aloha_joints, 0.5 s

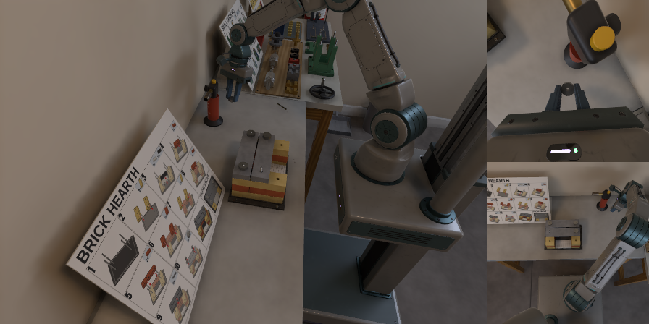R joints 42 39 19 90 -1 52 -88, 571 -231 87, 9 18 -98, 88 -47 -1, 24. Torso joints 513. Base. Camera 397 753 683, 8 -73 -68, -98 -17 6
[0.735, 0.679, 0.339, 1.579, -0.012, 0.912, -1.536, 0.22, 0.513, 0.000, 0.000, 0.000]

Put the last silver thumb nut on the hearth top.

[0.833, 0.545, 0.514, 1.748, -0.086, 1.001, -1.905, 0.00, 0.513, 0.000, 0.000, 0.000]
